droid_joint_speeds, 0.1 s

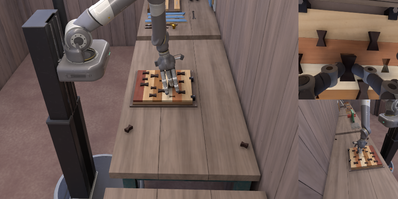R joints -14 51 24 120 101 -33 31, 478 235 70, 23 -7 -97, 0 -100 7, 10, tips 0 -18 175, 30 95 176, 0 16 177, -30 95 177. Torso joints 956. Base. Camera 483 -1270 1077, -8 80 -60, 100 6 -4

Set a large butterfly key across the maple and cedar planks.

[-0.02, 0.02, -0.02, -0.01, -0.01, 0.00, 0.06, 1.00, 0.000, 0.000, 0.000, 0.000, 0.000, 0.000, 0.000, 0.000, 0.000, 0.000, 0.000, 0.000, -0.001, 0.000, 0.000, 0.00]
